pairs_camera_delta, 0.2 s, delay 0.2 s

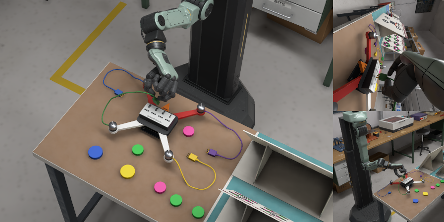R -40 -41 1902, -41 90 12, 75 41 -51, 5, tips 22 38 129, 24 70 131, 8 54 76, -14 52 67. Camera 1650, 0 -58 -81

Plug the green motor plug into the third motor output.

position x=-7 y=+26 z=-9 rotation rx=-3.4 ry=-13.1 rz=-0.3 grip=-5 thumb thumb_x=+1 thumb_y=+9 thumb_z=-4 index index_x=+2 index_y=-9 index_z=-5 middle middle_x=+0 middle_y=+0 middle_z=+1 ring ring_x=+0 ring_y=-1 ring_z=+1
